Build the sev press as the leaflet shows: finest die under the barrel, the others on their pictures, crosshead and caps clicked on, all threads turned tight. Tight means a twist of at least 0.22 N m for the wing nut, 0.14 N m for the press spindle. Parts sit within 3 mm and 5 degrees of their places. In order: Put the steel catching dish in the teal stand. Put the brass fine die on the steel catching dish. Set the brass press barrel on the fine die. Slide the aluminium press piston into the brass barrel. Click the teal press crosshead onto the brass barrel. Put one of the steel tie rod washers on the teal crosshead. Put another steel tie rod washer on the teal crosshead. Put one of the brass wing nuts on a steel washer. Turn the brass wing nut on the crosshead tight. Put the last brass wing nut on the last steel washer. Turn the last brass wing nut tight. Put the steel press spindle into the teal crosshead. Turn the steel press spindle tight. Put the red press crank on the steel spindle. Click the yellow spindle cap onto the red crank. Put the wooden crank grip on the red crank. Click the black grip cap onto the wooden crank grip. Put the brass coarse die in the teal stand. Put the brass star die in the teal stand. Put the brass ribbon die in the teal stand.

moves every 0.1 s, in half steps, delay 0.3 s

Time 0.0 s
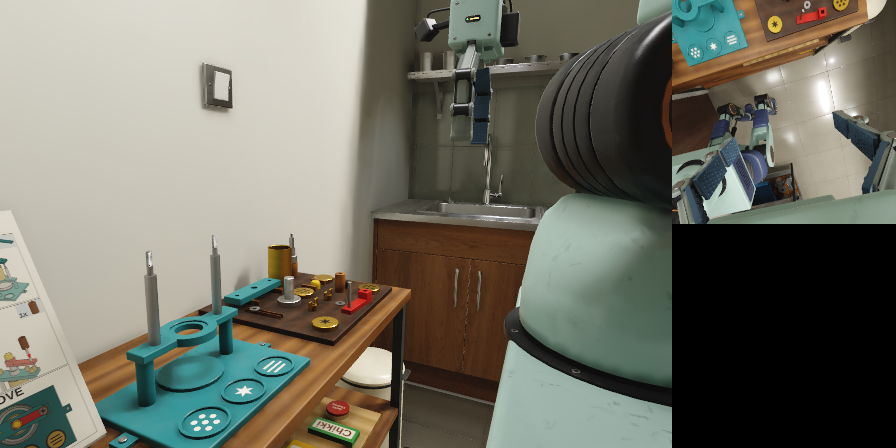C509 R550495398499600500546500589138e586411318

hold
B500499500
B500497500
B500494500
B500490500
B500487500
B501484500
B501481500
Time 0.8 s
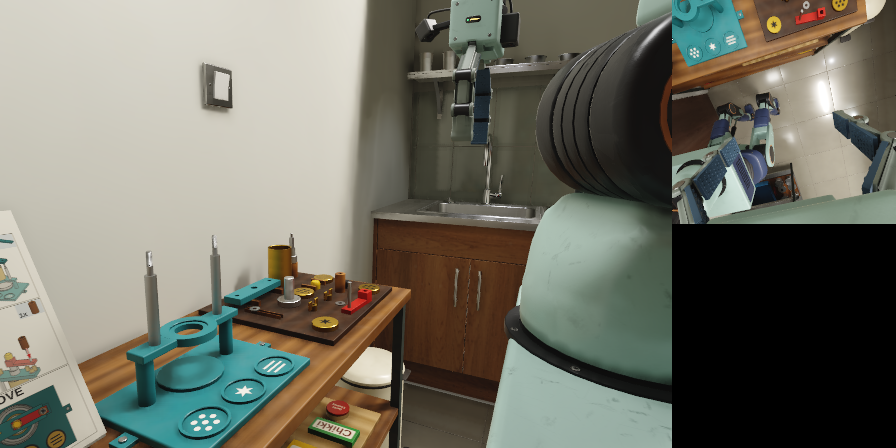C509 R550495399499600500546500589138e587411321

B501479500
B500476500
B500473500
B501471500
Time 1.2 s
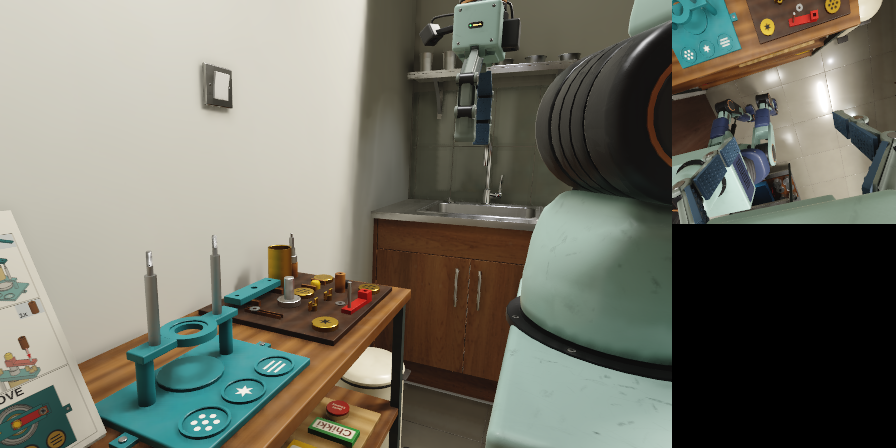C509 R553495406499600500546500589138e590411328

B501469500
B501467500
B501465500
B501464500
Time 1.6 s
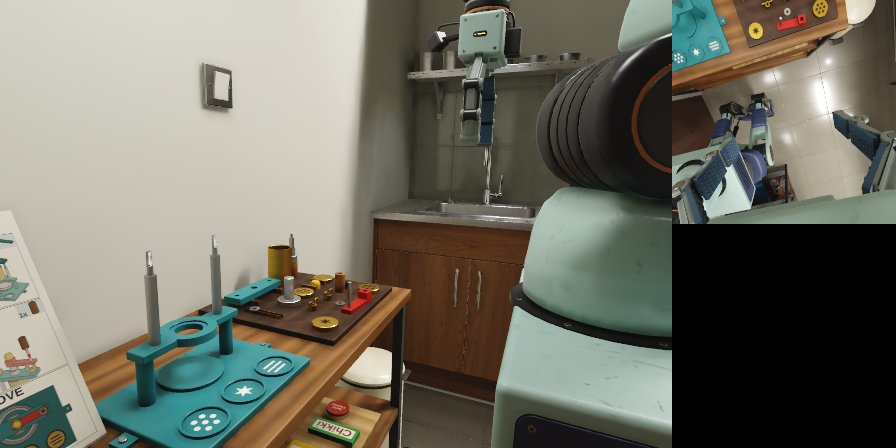C509 R559495417499600500546500589138e596411339

B501463500
B501462501
B501461501
B501461500
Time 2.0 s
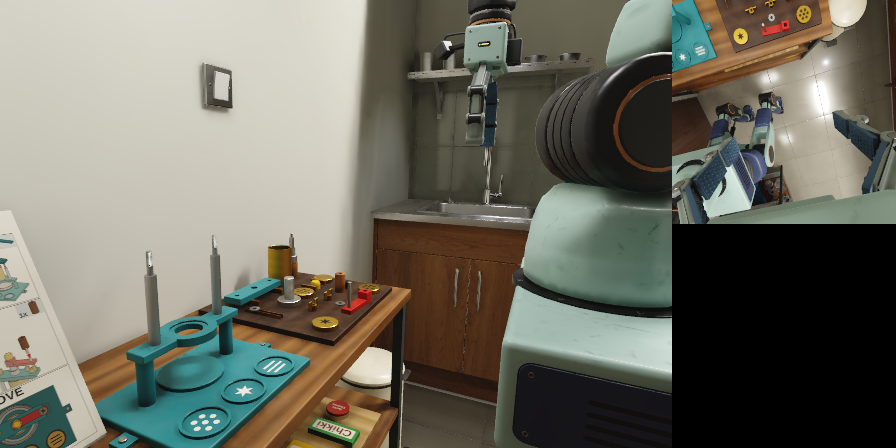C509 R565495430499600500546500589138e602411353

B501461500
B501460500
B501461500
B501462500
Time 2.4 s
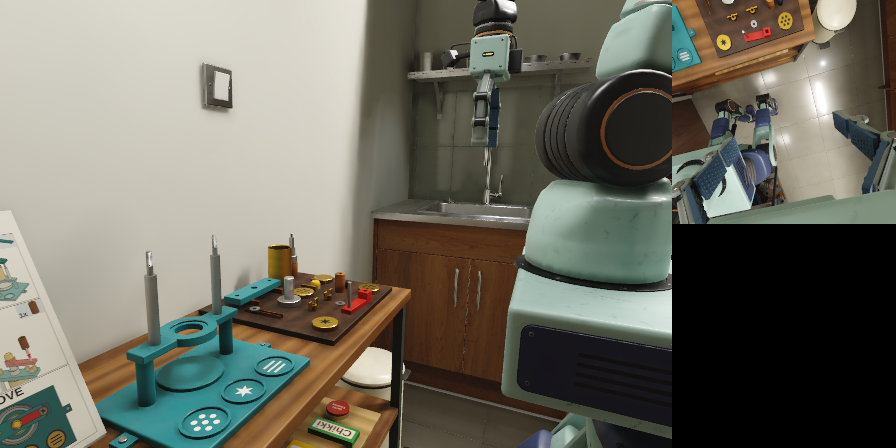C509 R573495446499600500546500589138e610411369

B501463500
B501464500
B501466500
B501467500
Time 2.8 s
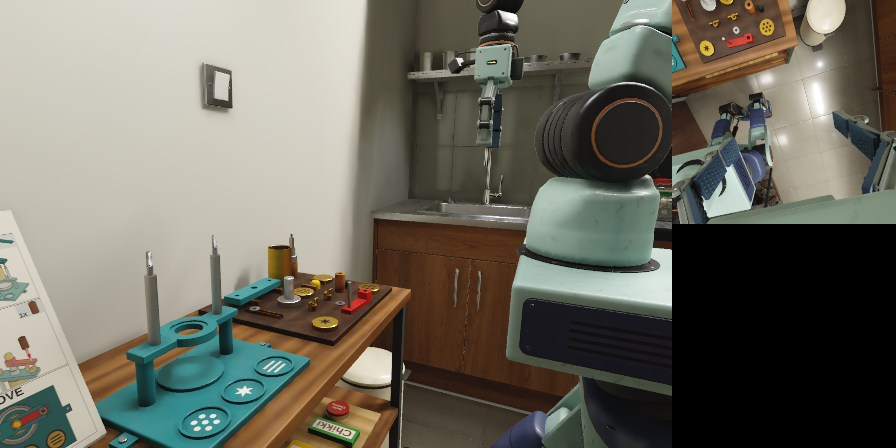C509 R580495461499600500546500589138e617411384

B500469500
B500471500
B501474500
B501475500
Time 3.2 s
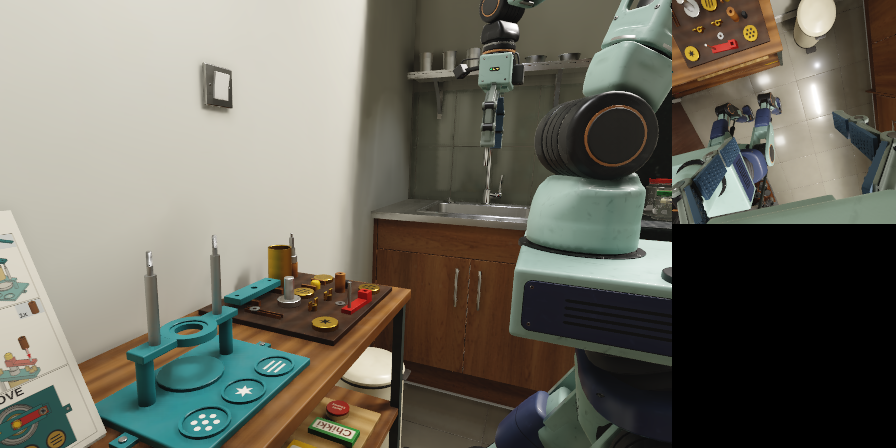C509 R586495474499600500546500589138e623411397

B501478500
B500481500
B500484500
B500487500
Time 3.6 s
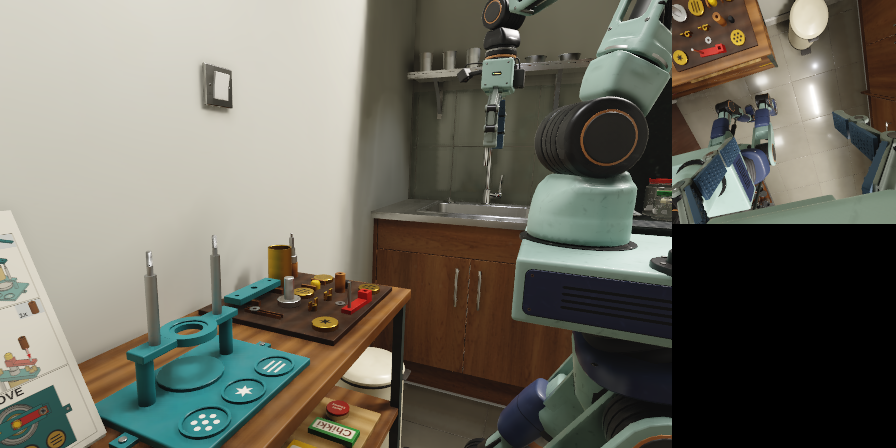C509 R591495485499600500546500589138e628411407

B501490500
B500494500
B500497500
hold
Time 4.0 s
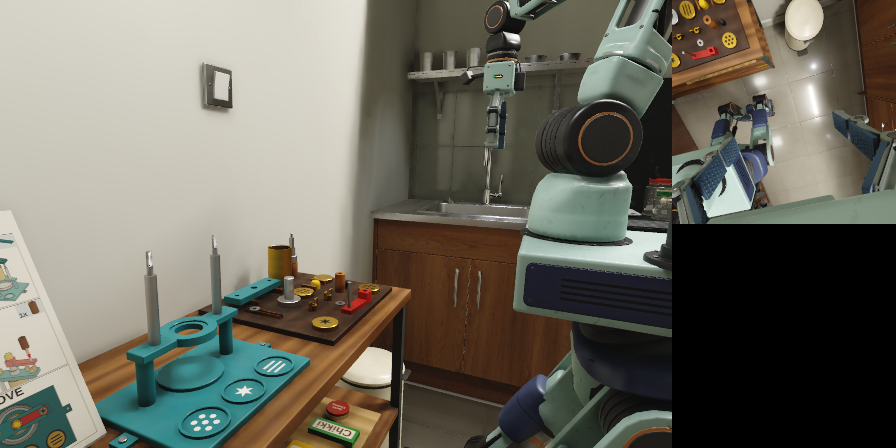C509 R594495491499600500546500589138e630411412

hold
hold
hold
R489486498
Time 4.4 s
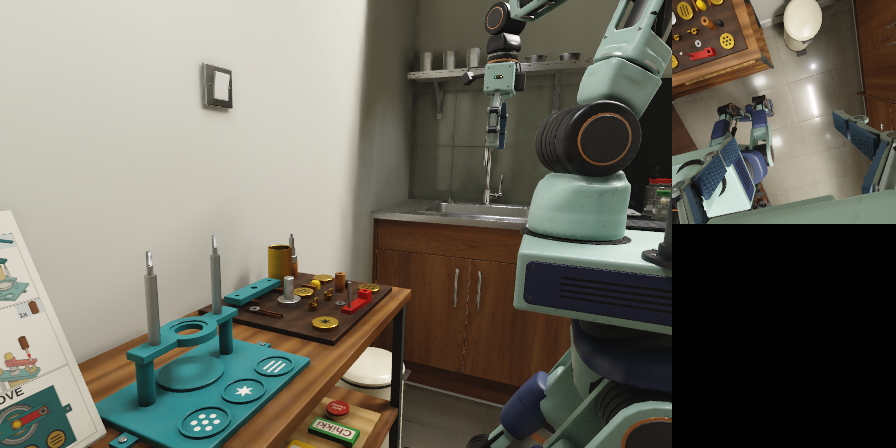C509 R595495492499600500546500589138e631411413

R473472497500500500460
R442476496500496500460
R411486494502494500460
R394498491502490498460
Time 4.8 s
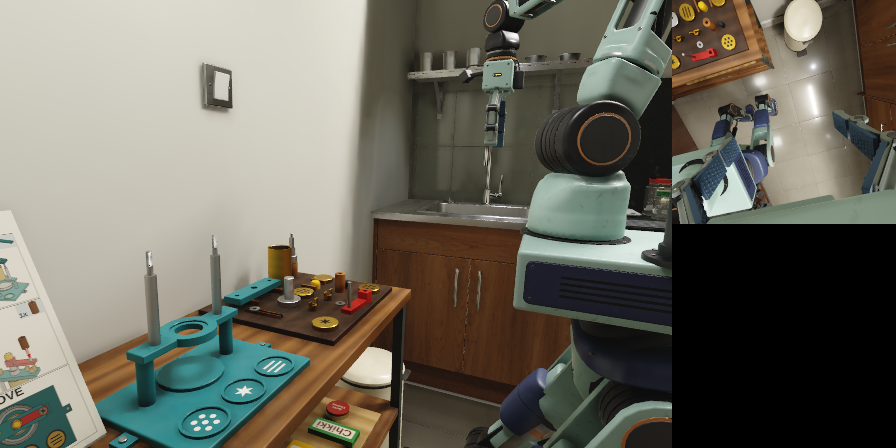C509 R592492491499600500546500589136e630410413

R393506485502488498460
R394512479504484499460
R396516471504480501460e461492510
R400520461504478501460e469494508
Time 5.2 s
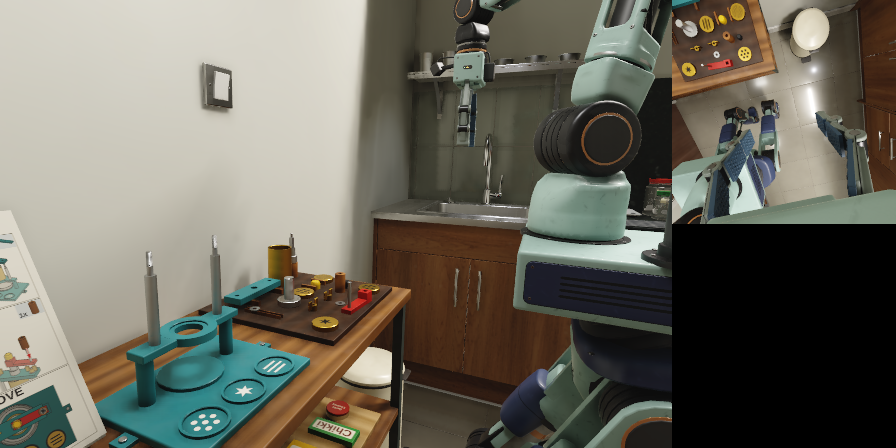C509 R571491489501600502539498592085e618407416

R403522455506476501462
R407524444506476501500
R416526438504478501500
R421528433504478501500
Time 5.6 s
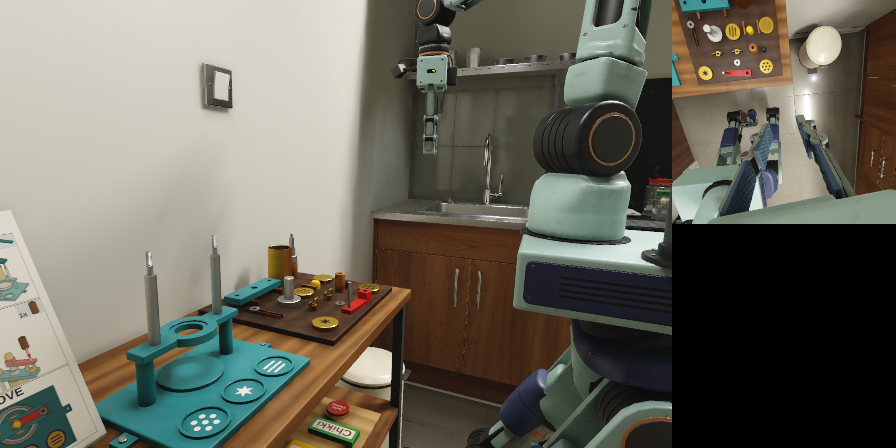C509 R549495480501600506524494597027e609405417

R424530428504476501500
R428534421504476501500
R437536421506478501500
R444538418504476501500
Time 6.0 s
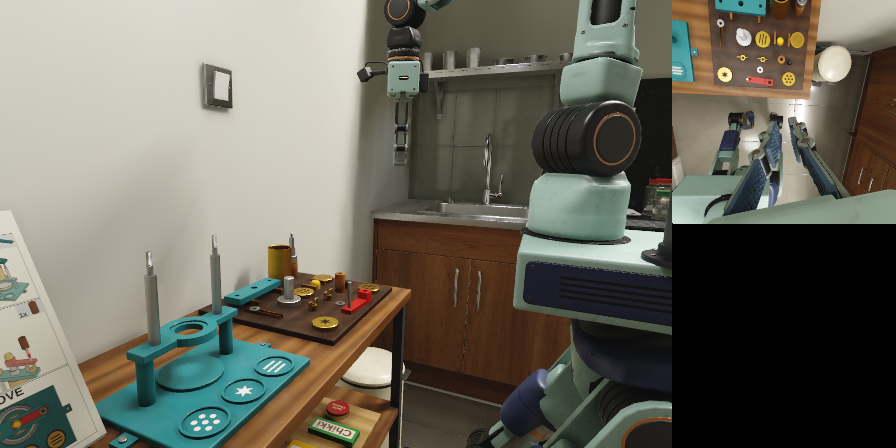C509 R531501465500600510507490599018e602404415

R447542413504476501500
R453542410505476503500
R460544406505476503500
R469546408504476501500
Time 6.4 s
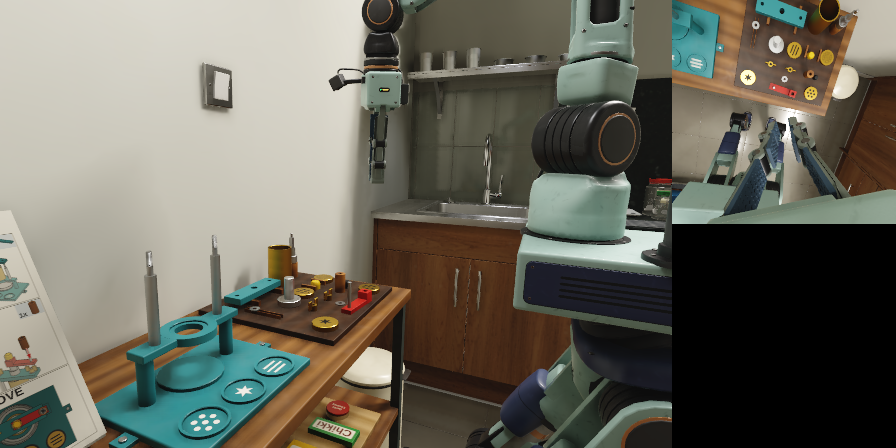C509 R518510447498599514490486598018e595403413

R472550406502476502500
R476552405503476504500
R482552406503478504500
R484550405505478503500
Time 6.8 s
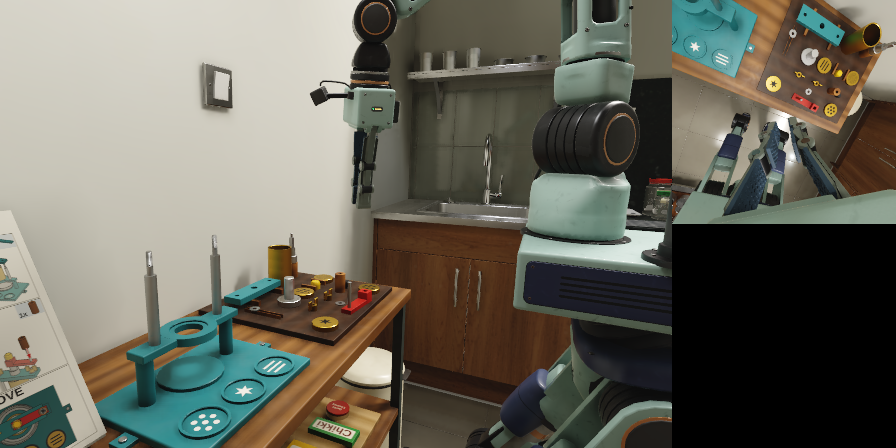C509 R511520426495598518472481594018e588403408

R481550406505476503500
R472548406503476504500e454512446
R466546405502476502500
R460542406503476504500
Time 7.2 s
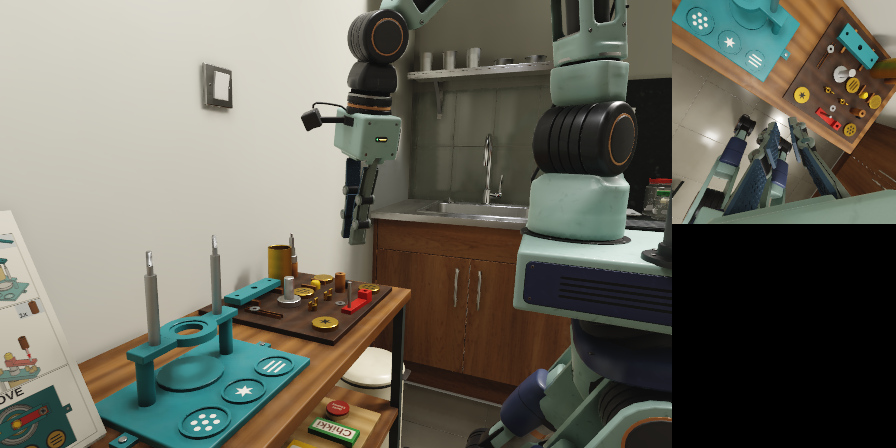C509 R507531405489597521457477587018e579405400

R456540407503476504500
R453538410503478504500
R449538411503478504500
R445536413501476504500
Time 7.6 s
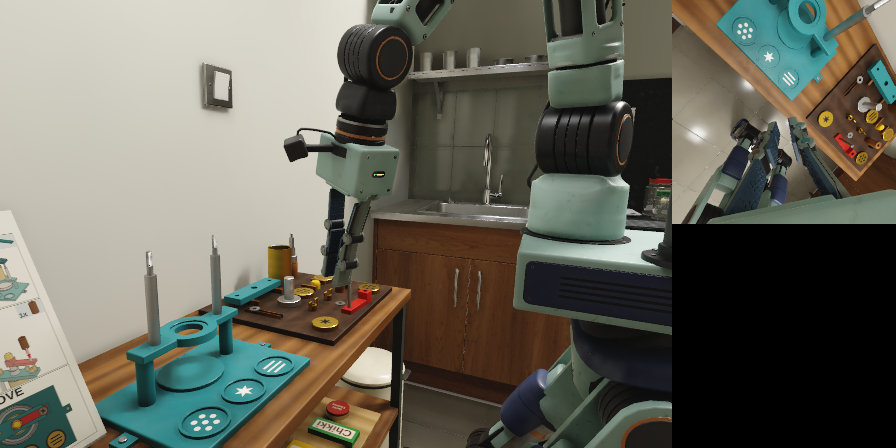C509 R499541384484596522442473577018e568410386

R443534412501476506500
R443534414501476506500e467544441
R441534412503476505500e467548441
R439532413503476505500
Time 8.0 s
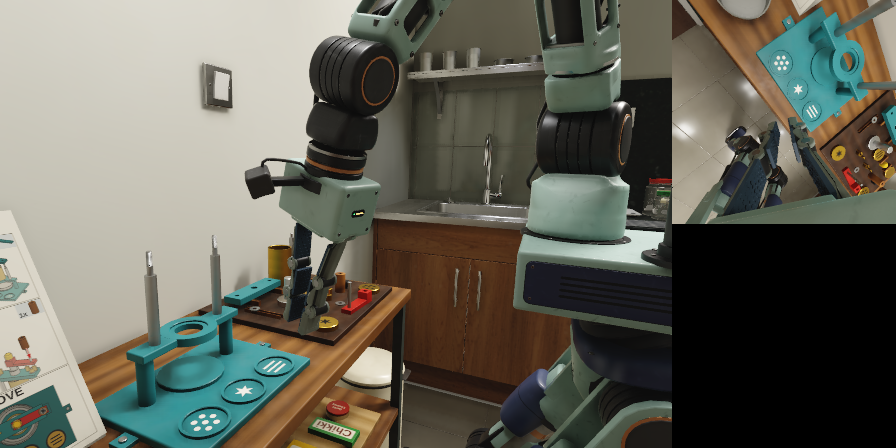C509 R488549365478595521431470565018e558418373

R441532414501478506500
R441534412501480504500
R439536415501484504500
R441538420499488504500
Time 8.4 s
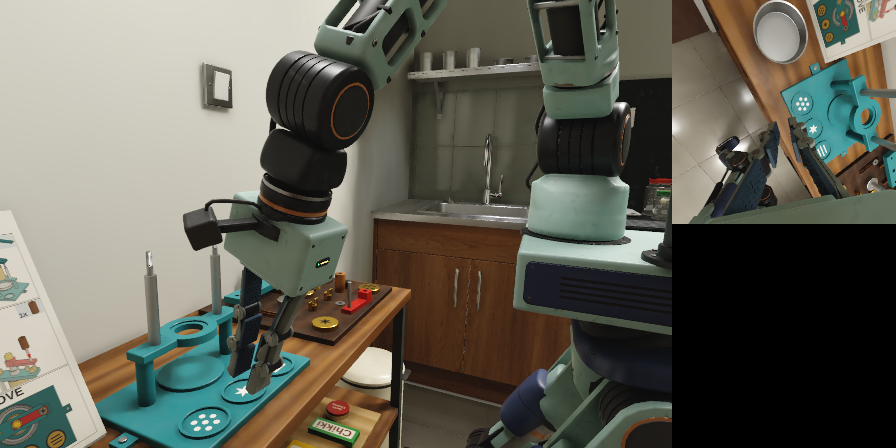C509 R475556345471594519422466552018e551429361

R447540429499492504500
R457538450
R468534472498498502500
R480524490
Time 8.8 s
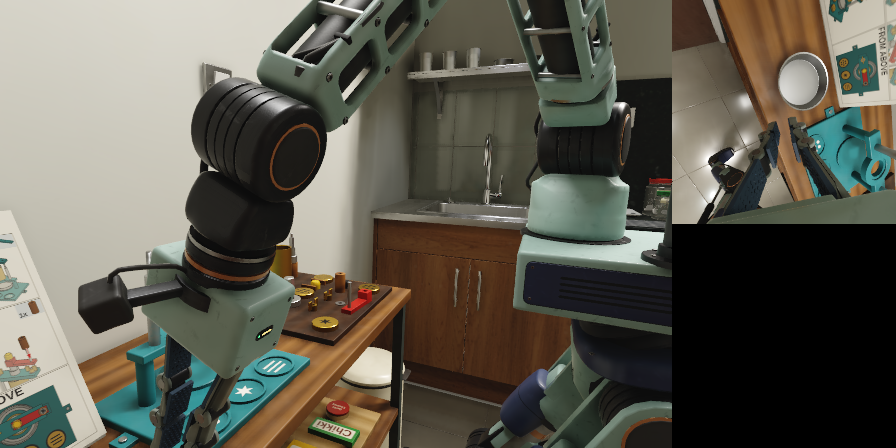C509 R464564327468593517418464544018e543443352

R489516498
hold
R498502500
hold
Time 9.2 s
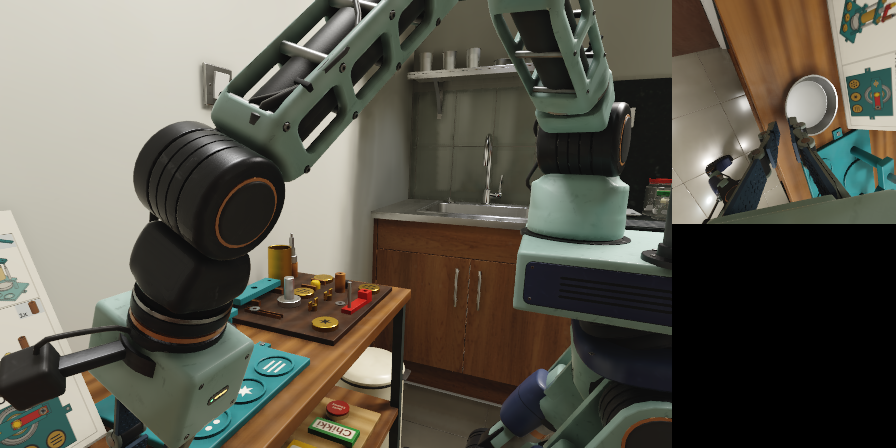C509 R459570323467593516418463543018e539451350

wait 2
R492506500
R482512500502498500500
R480520502
R486522503
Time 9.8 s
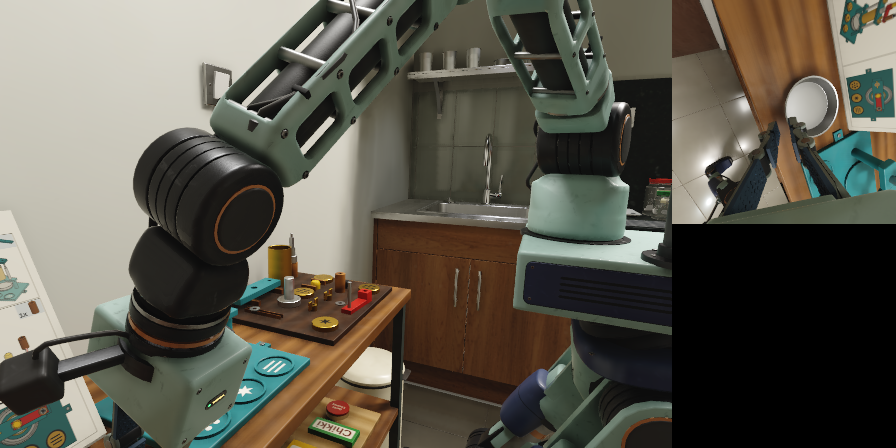C509 R458570323467593516418463543018e538451350

R493518504
R495512503
R496506501
hold
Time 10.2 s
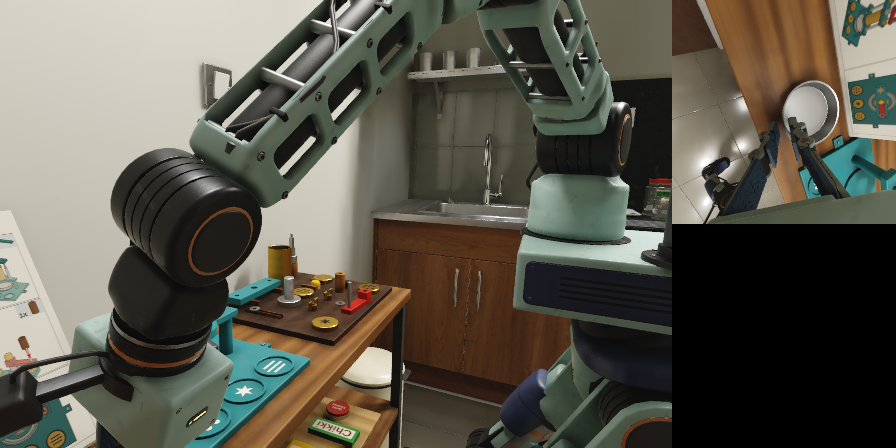C509 R455575323467593517417463542018e536456349

hold
R500500500500500500482
hold
hold
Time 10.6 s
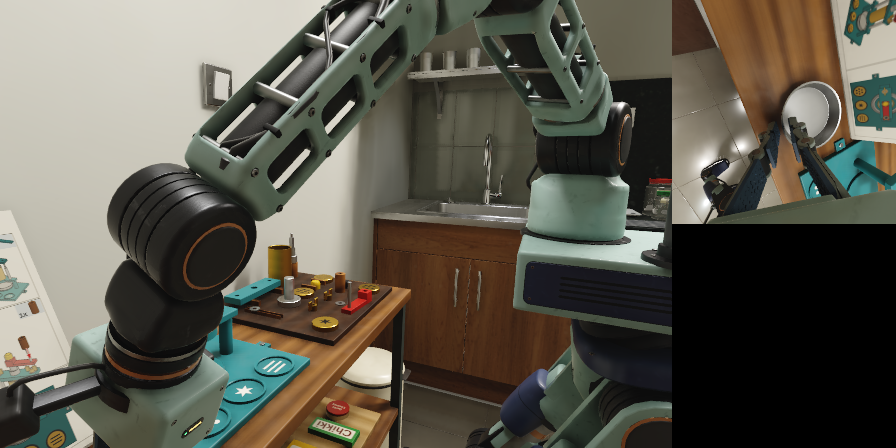C509 R454576323467593517417463542018e535457349

hold
hold
hold
hold
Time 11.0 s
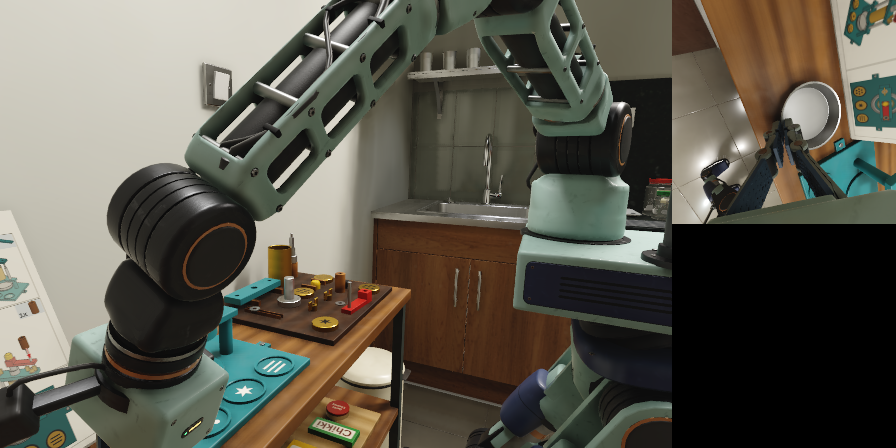C509 R454576323467593517417463542003e535457349

hold
R502482502
R504464509
R515452534
R529454561
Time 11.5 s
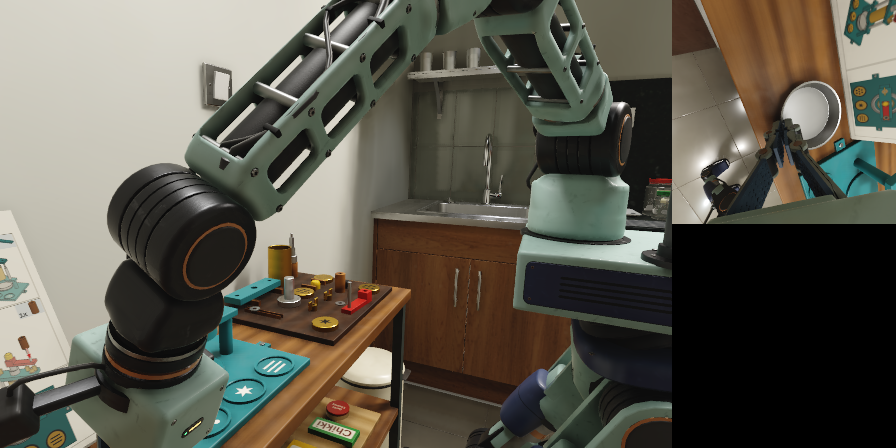C509 R454575324467593517417463542003e536456349

R539468582
R546486595
R549500598
R549506598
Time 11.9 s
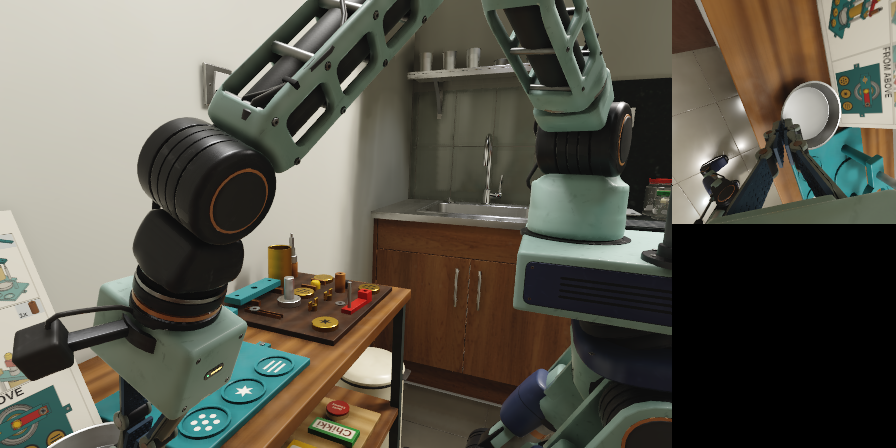C509 R459566333466593516417463542003e540442356

R547508599
R545510601
R534510597
R518510588
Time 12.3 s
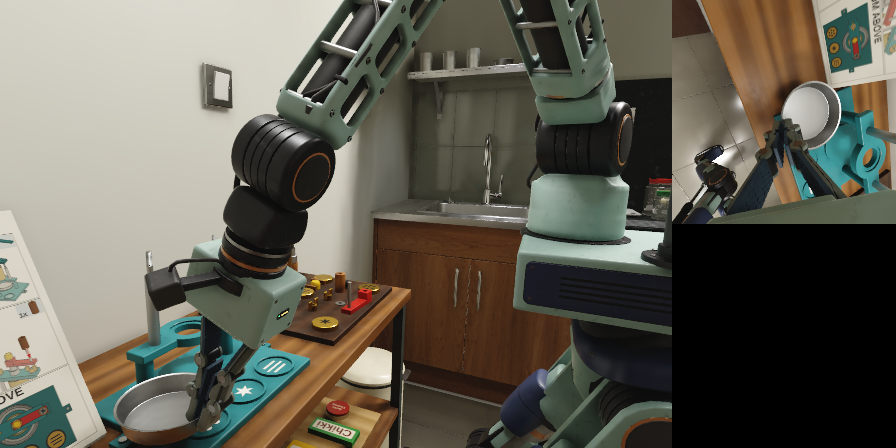C509 R469566354467593516417463542003e544433363

R492508569
R469504547
R458504533
R458502525
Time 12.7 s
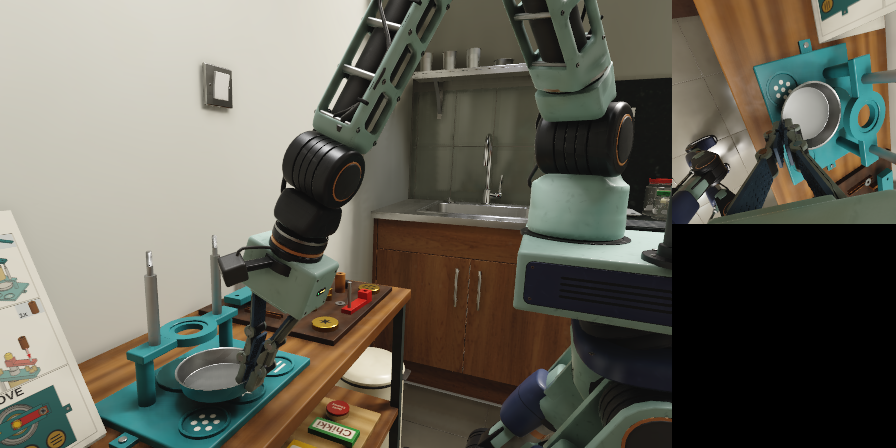C509 R474569375467593516417463542003e543430369

R468502515
R481500508
R493500504500500502500
R498500500
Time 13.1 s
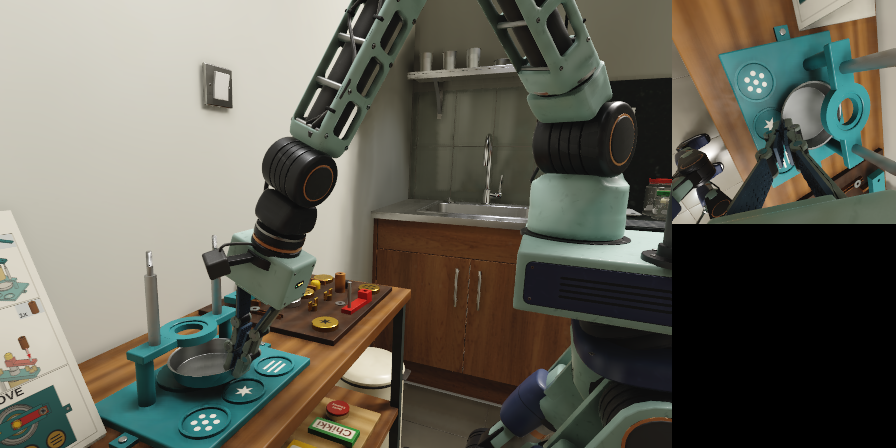C509 R466569382467593517417463542003e537432375

hold
hold
hold
R498500500
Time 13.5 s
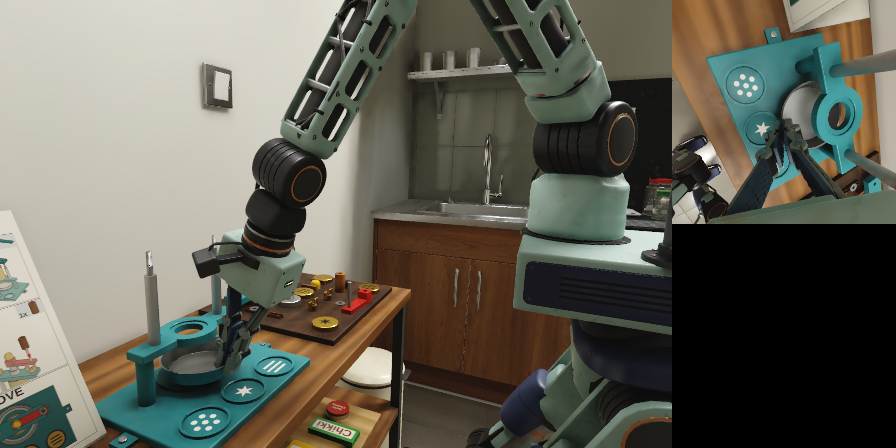C509 R464569382467593517417463542003e536432375

R495500503
R493502504
R491502504
R491502504498500500500
R491502504
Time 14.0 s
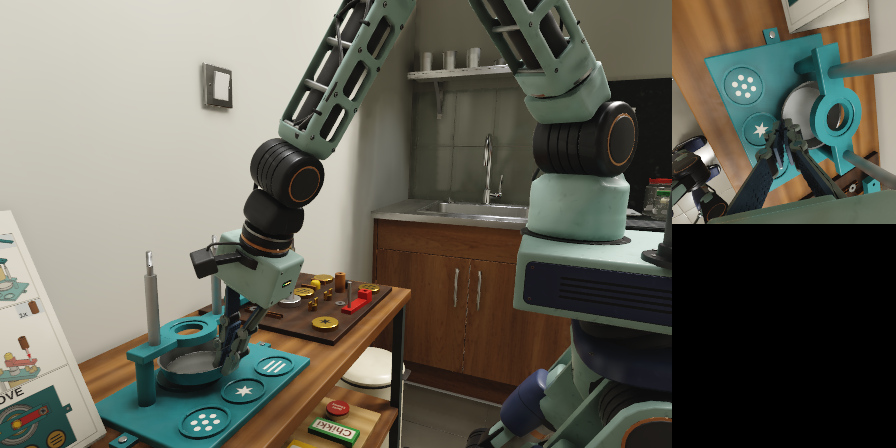C509 R463570383467593517417463542003e536433375

R491502504
R491502504
R493504504
R495506503
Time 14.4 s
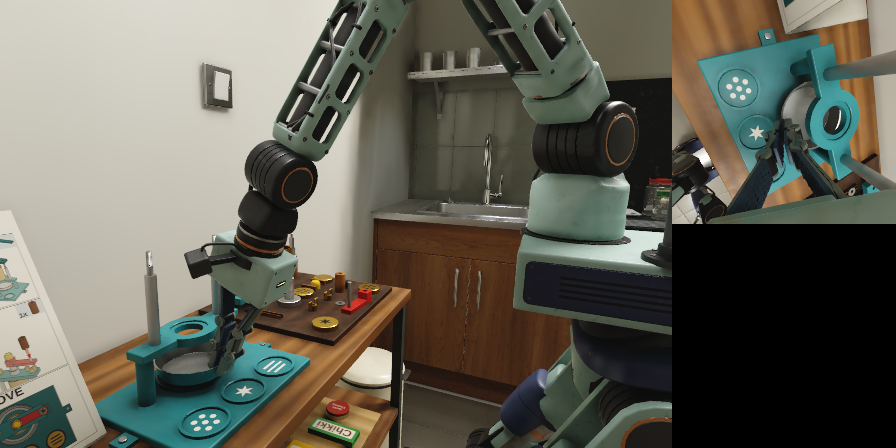C509 R461570384467593516417463543003e534433377

R498506500
hold
hold
hold
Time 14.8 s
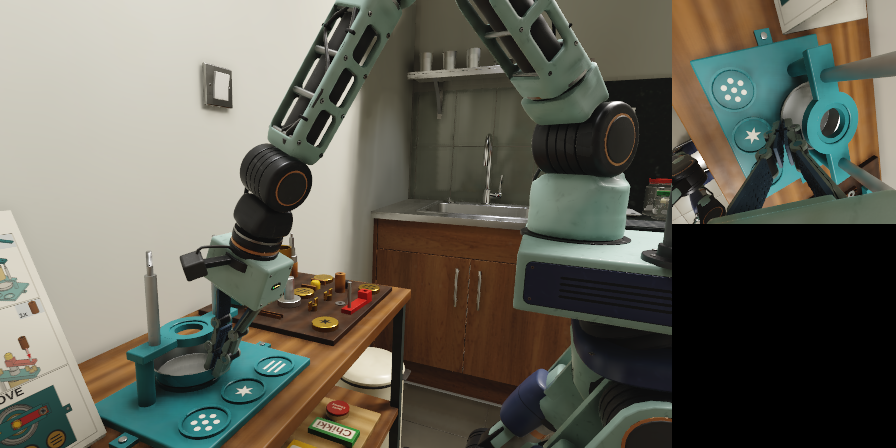C509 R460571384467593516417463543003e533435377

R502502500500500498510
R504502499500500498507
hold
hold
hold
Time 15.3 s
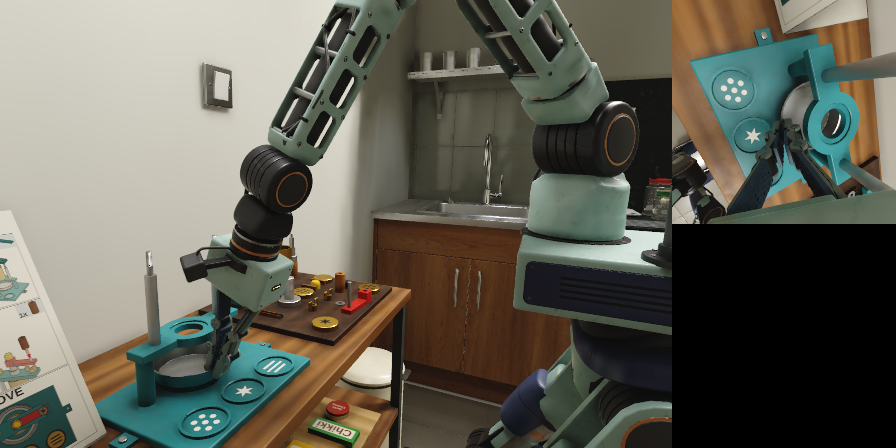C509 R460572384467593516417464543009e533435377

hold
hold
R505482497
R515464495
R536452505
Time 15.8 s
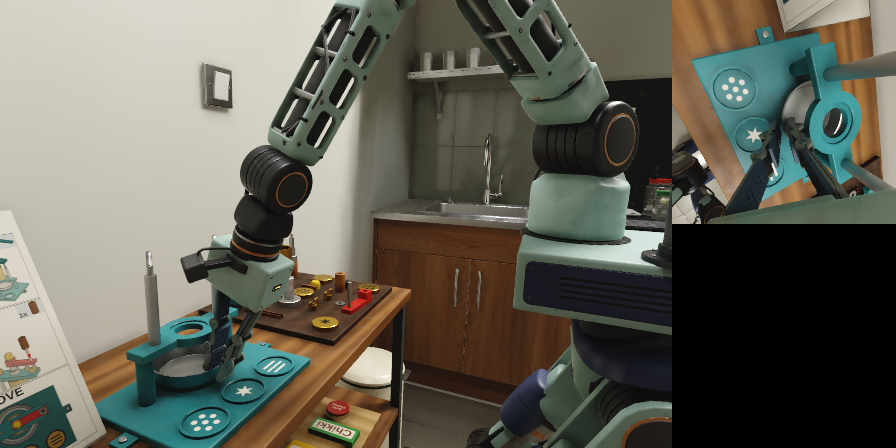C509 R460572384467593516417464543013e533435377

R558452523
R575456538500502498500
R585462548497502495540
R589468557496502493540
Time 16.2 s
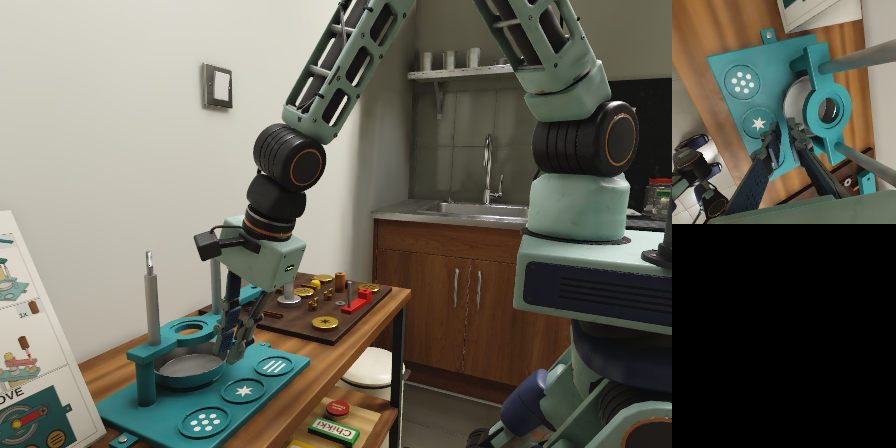C509 R468562386467593516417464543013e541426380

R585472566496502493540
R571472575498502492540
R554470585498504490500
R542470593496504491500
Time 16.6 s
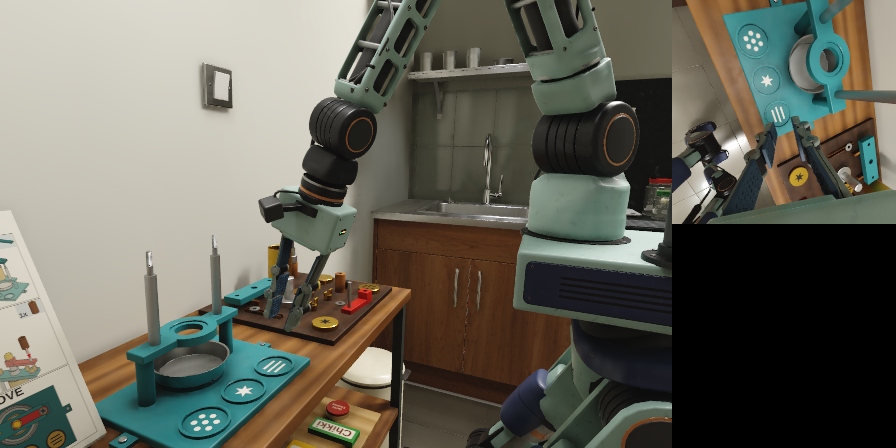C509 R486555398471595514417468545040e553415391

R531468600496502491500
R521468600496502493500
R515468601496504493500
R509468602496504493500
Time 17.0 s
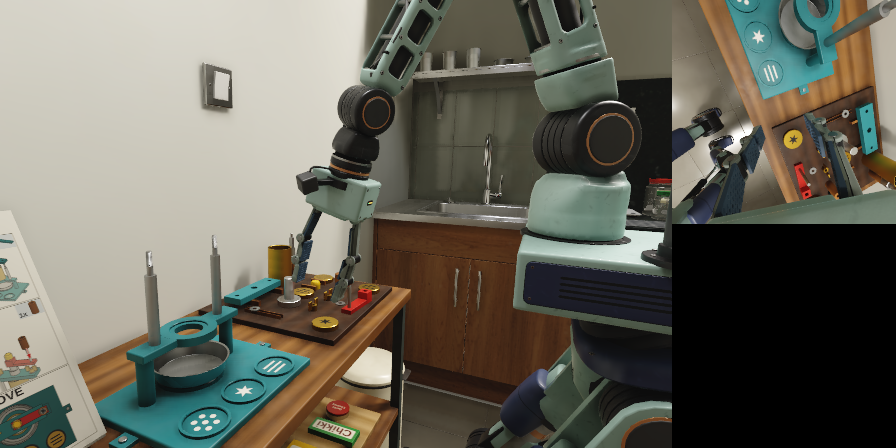C509 R496548418477596512416474547067e562409407

R505468603496502493500
R501468604496502493500e502502530
R499470604496502493500
R497470605496502493500
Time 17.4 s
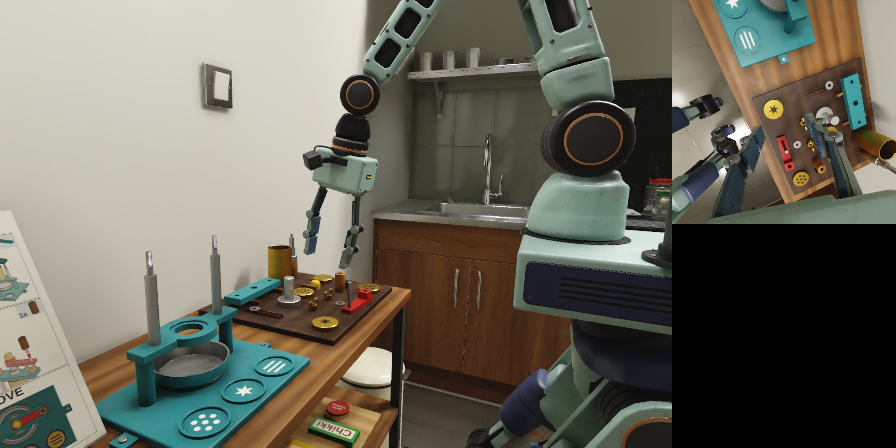C509 R498541441482598510416479550067e567408417

R498474607497502495500
R494478609497502495500
R494488608496502493500
R494502608496504493500
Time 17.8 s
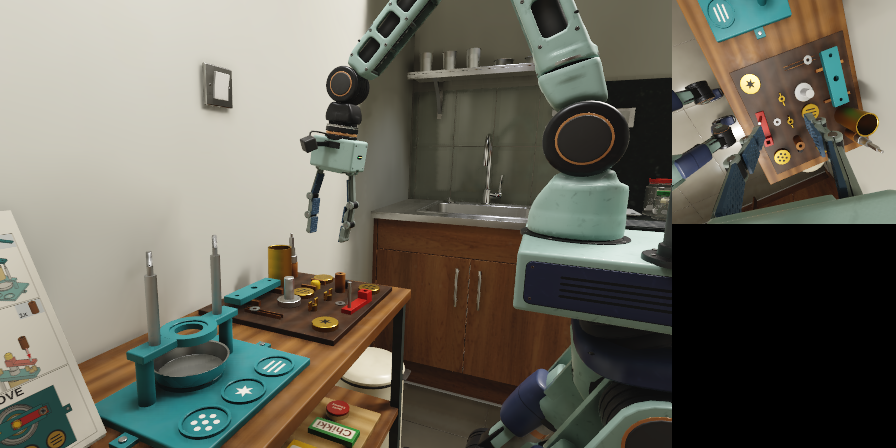C509 R497535464487599507415486551067e565410425

R495516605497504495500
R496534597497502495500
R494554591499502494500
R495574573499502494500
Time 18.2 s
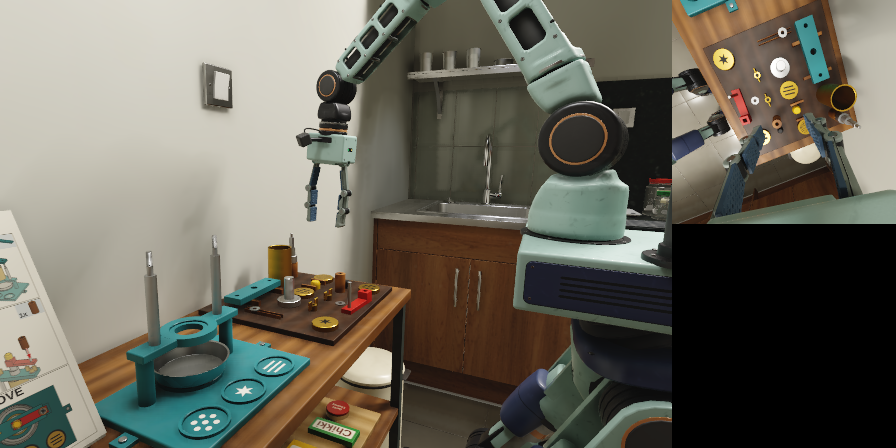C509 R495534487493600503416492554067e557417438

R497588554499502496500
R497596535500502498500
R498592521500502498500
R498574511
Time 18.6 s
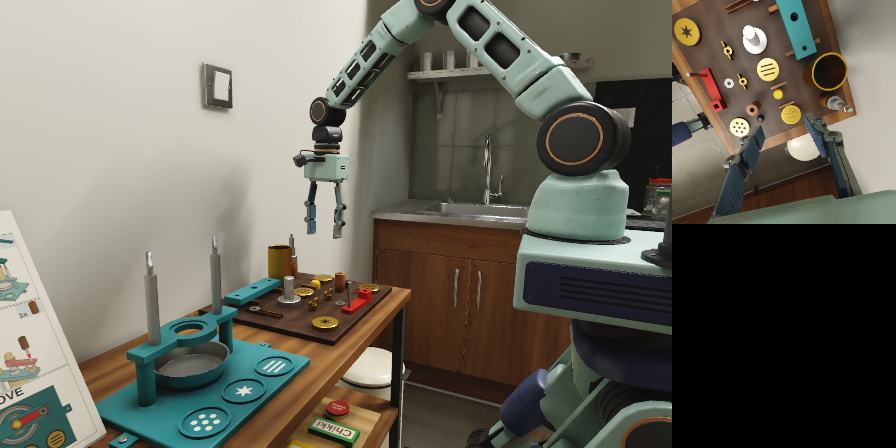C509 R494549503498600501416498555067e548431452

R499552504
R500534500
R500520498
R500510498500500500500
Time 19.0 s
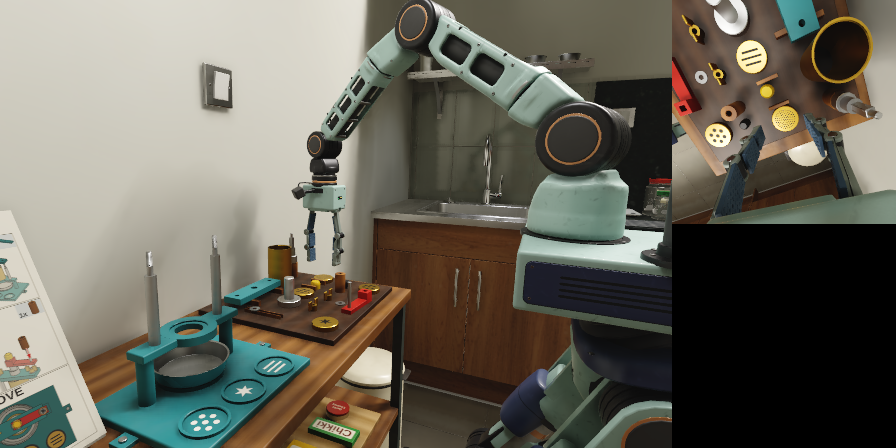C509 R494566507499600500417499555067e543441459

hold
hold
hold
R500508502
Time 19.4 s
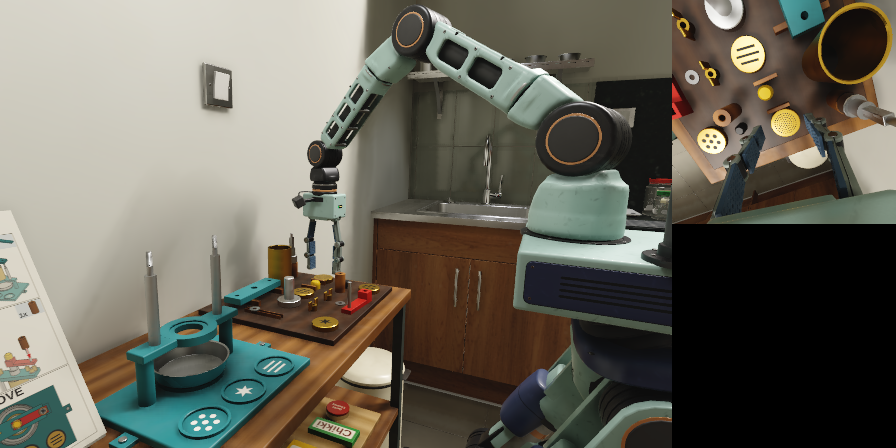C509 R494569506499600500417499555067e542442459

R499520504502498500500e490512500
R499524504e488514500
R498520500e490512502
R502514500
R500510500
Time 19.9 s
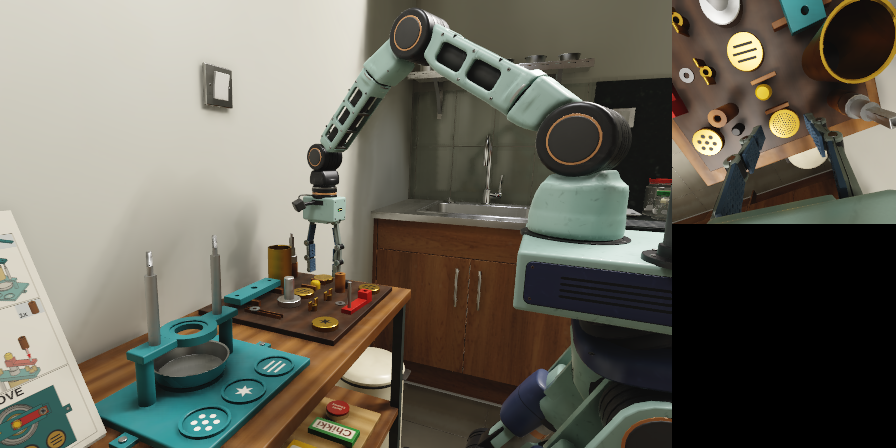C509 R494572507499600501416499555067e541444460

hold
hold
R500500500500500500460
R500500500500500500460
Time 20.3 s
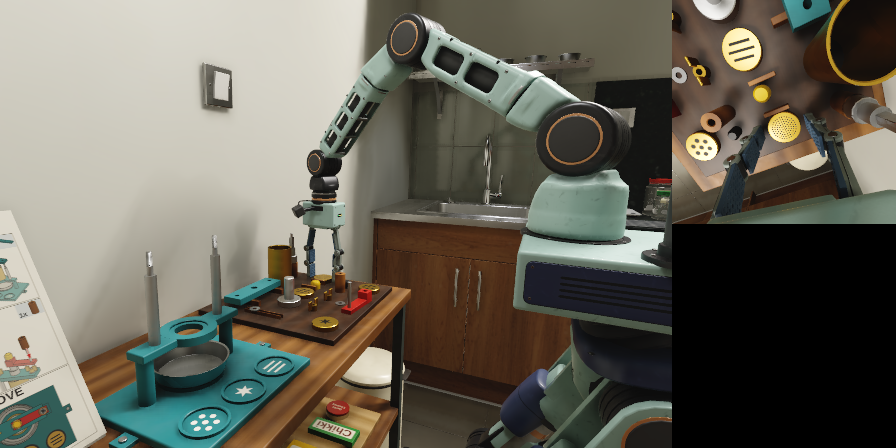C509 R494574507499600501416499555067e540446460

R500500500500500500460
R502500500500500500460
R502500502500500500490
R500500502500500500490
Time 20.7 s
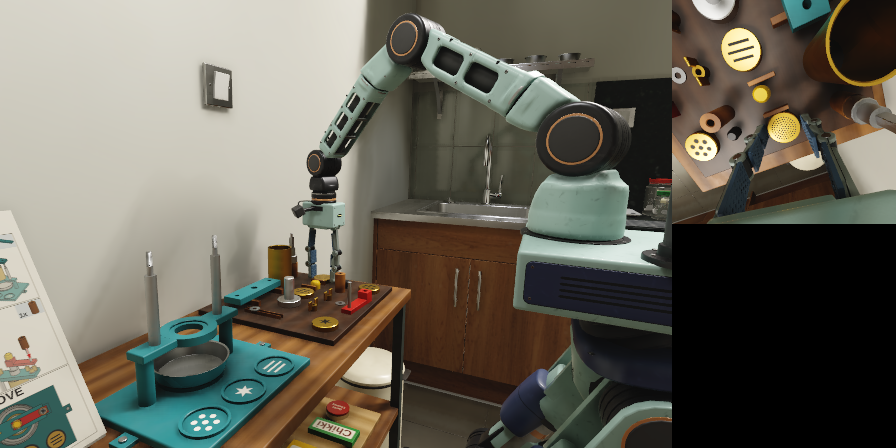C509 R493574507499600501416499555051e540446460

R500500500500500500490
hold
hold
hold
hold
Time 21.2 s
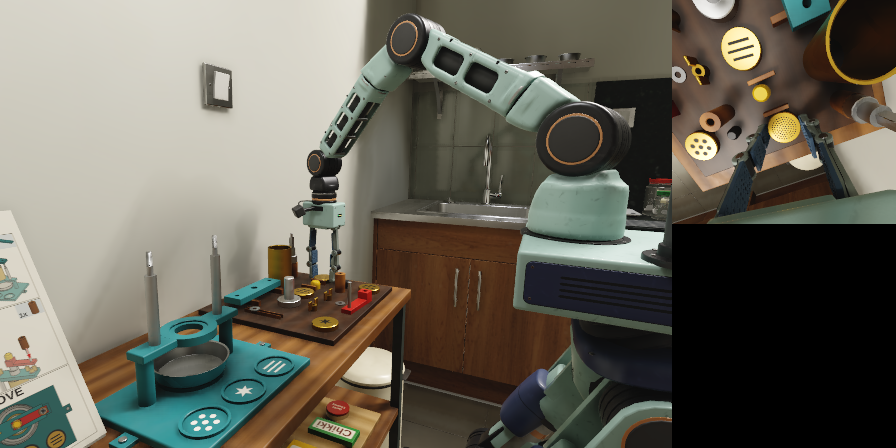C509 R494574507499600501416499555050e540446460

R497482496
R496464489
R489446466
R481438439
R476438423
R474444413
